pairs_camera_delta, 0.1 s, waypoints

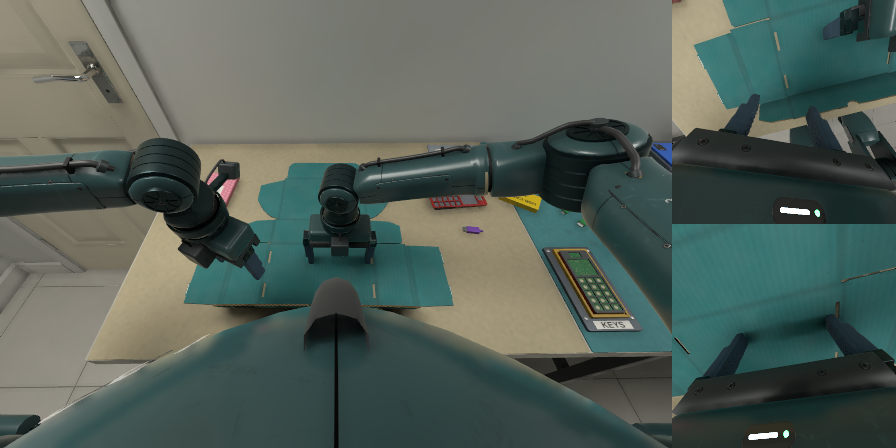R 7 72 605, 0 61 79, 100 0 -1, 110. L -161 64 469, 8 55 83, 89 33 -30, 66. Base. Head 0 52. Camera 536, 0 -62 -79

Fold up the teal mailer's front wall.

R: position x=+3 y=+6 z=-5 rotation rx=-0.7 ry=+0.9 rz=-1.4 | L: position x=-26 y=-58 z=+38 rotation rx=+1.7 ry=-10.8 rz=-23.2 | base forward=+0 left=+0 turn_left=+0.0 | head pan=+0.8 tilt=-0.6
